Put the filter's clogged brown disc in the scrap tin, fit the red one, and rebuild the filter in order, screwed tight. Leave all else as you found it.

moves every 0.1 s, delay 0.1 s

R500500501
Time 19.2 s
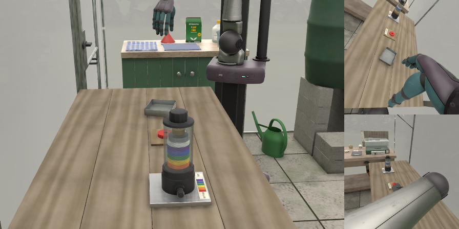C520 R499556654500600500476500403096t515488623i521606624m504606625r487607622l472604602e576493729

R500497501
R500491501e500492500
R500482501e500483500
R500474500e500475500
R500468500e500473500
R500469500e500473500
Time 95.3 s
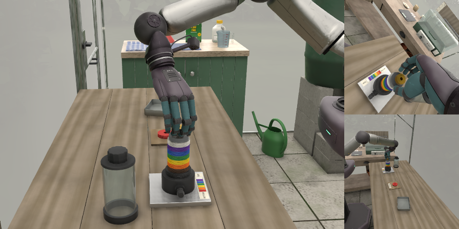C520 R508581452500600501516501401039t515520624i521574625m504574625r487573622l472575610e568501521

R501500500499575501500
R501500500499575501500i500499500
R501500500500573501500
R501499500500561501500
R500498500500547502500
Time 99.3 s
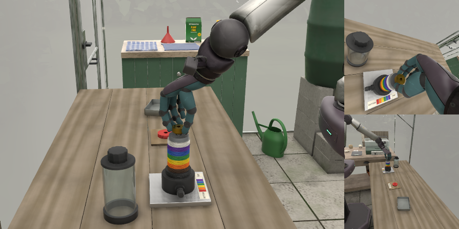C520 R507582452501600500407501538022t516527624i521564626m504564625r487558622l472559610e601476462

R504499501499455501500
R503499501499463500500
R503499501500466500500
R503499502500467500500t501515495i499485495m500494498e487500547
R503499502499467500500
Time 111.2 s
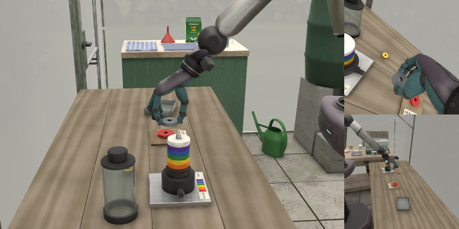C520 R502596491500600500400500495038t515520624i521572626m504574625r487567622l472569610e588479499

R501547500500506500500
R501547501500506500500
R501546501500505500500
R502538501500504500500
R501528501
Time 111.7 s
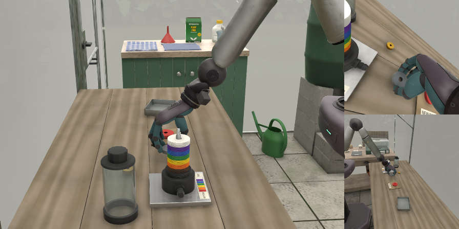C520 R502616491501600500400501502038t515520624i521572626m504574625r487567622l472569610e573488494

R501515501
Rt501510498i499494498m500496499
R501501500t500503500i500498500m500499500
Rt500499500i500501500m500501500r500501500l500501500
Rt500497500i500503500m500504500r500504500l500504500
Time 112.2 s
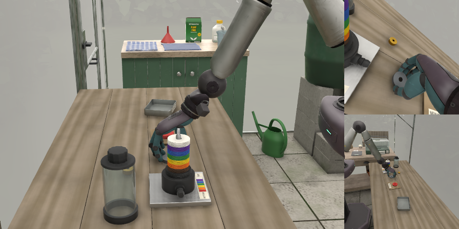C520 R502620491501600500400501504040t515518624i521572626m504574625r487567622l472569610e570490494

Rt500496500i500506500m500506500r500506500l500506500
Rt500490500i500515500m500512500r500514500l500516500
Rt500492500i500515500m500512500r500514500
R501500500500500500500t500495500i500513500m500511500l501509499
Rt500499500i500507499l501503499
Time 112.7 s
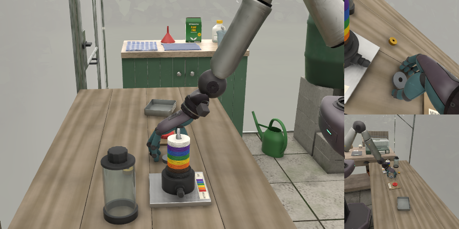C520 R502620491501600500400501504063t515509624i521588625m504587625r487584622l472586610e570490494

Ri500499500
Rt500501500i500495500
Rm500501500
Ri500497500
Rm500499500
hold
Ri500499500m501498501
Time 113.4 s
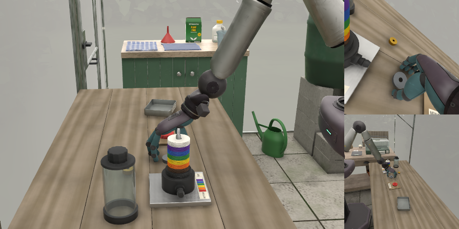C520 R502620491500600500400500504061t515509624i521584625m505588626r487585622l473587609e570490493

Rm501497501
hold
R502498500m500497500
R502483500500498500500m500497500
R501466501500496500500m500497500
R501451501500494500500
R501447502500493500500
R501447501500493500500
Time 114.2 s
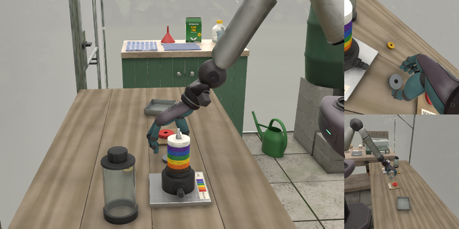C520 R502609491500600500400500499060t515509624i521584625m505585626r487585622l473587609e580483497

R501448501500493500500
R501449499499494500500
R502451496499493500500
R502455489497493500500
R504461481496493500500t500496500i500504500m499504500r500504500l500501500
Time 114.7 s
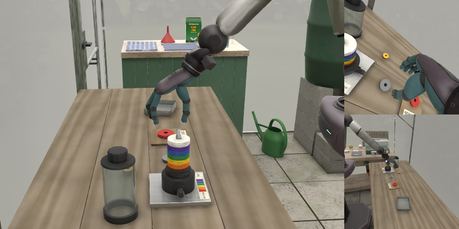C520 R502587490500600500401500489060t515509624i521584625m505584626r487585622l473587609e596476503

R506470466493494499500
R508478453490493499500
R509485442487493499500
R510489437486493499500
R511492435486494498500
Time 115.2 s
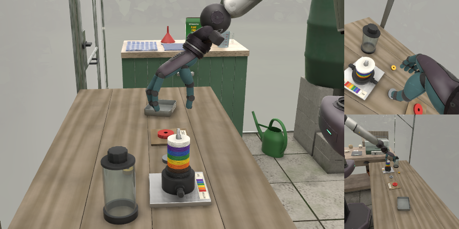C520 R504576472502599487402499479067t515506624i521588625m504588626r487588622l473588609e600474505

R510493437486494498500
R508495456490496498500
R504496477
R502498494
hold
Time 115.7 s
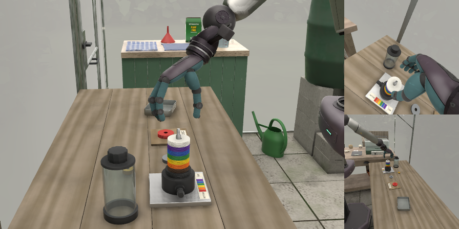C520 R507574452506596473404498473067t515506624i521588625m504588626r487588622l473588609e597476506

hold
hold
hold
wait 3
R501511501
R501523501
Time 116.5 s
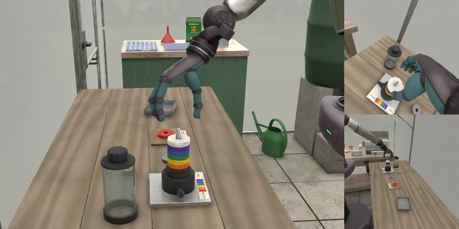C520 R507574452506596473404498473067t515506624i521588625m504588626r487588622l473588609e597476506

R501537501
R501544501
R501549500
R501549501500500501500
R501542500
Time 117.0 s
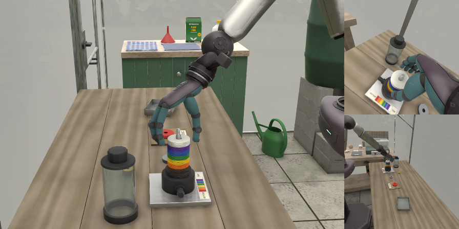C520 R507593452506596473404498473067t515506624i521588625m504588626r487588622l473588609e584483509

R502534501
R502520500
hold
hold
R501499501t500505500i500494500m500495500r500496500l500496500
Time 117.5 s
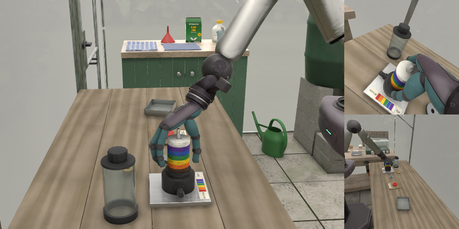C520 R507602452505596473404497473067t515506624i521588625m504588626r487588622l473588609e578488511

Rl500494500
Rt500505500i500494500m500495500r500495500
Rt500505500i500495500m500495500r500495500l500495500
Rt500504500i500495500m500495500r500495500l500495500
Rt500504500i500495500m500494500r500495500l500495500
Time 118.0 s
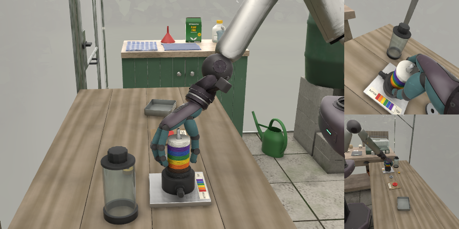C520 R507602452505596473404497473051t515513624i521579625m504580626r487581622l473579609e578488511

Rt500504500i500495500m500494500r500495500l500495500
Rt500504500i500495500m500494500r500495500l500495500
Rt500502500i500499500m500499499r500494500l500497500
Rt501509499i500496500m500498499
Rt501516498i499493499m501497499
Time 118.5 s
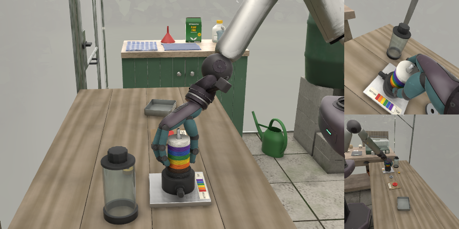C520 R507602452505596473404497473047t515515624i521577626m504577625r487573622l472573609e578488511

Rt501518497i499491499m501495499
Rt501518497i500489498m500493498r500497500l500498500
Rm500492498
Ri500488498
Ri499489498
hold
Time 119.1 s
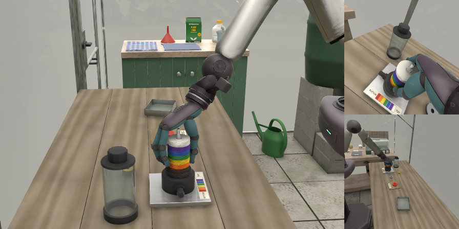C520 R507602452505596473404497473044t515517624i521576625m504576625r487569622l472572609e578488511

hold
R501483501500502500500
R501467501500504500500
R502454500500505500500
R502451500500505500500
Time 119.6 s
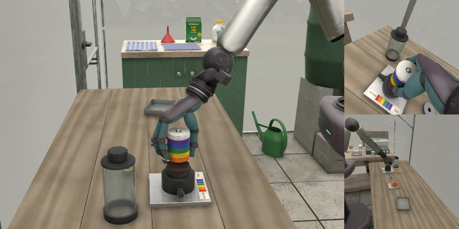C520 R507594452504596473403498476044t515516624i521576625m504576625r487569622l472572609e584482507

R501451500500505500500
R501452501500505500500
R501456504500505500500
R501461509500505500500
R499471519500505500500
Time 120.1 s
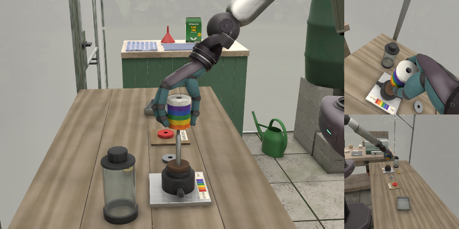C520 R507575453502596473401498483044t515516624i521576625m504576625r487569622l472572609e599474500

R497481531500505500500
R495497546500505500500
R494511559499506500500
R494521568499506500500
R494525570500506500500
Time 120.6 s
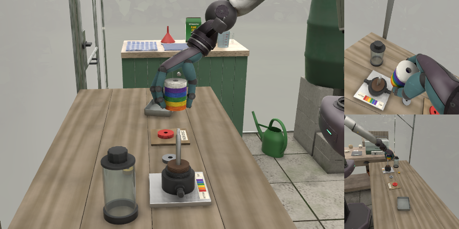C520 R505574472500596472400498492044t515516624i521576625m504576625r487569622l472572609e602474507

R495529564500505500500
R495533554500505500500
R497540538500505500500
R498545524500505500500
R500550511501506500500
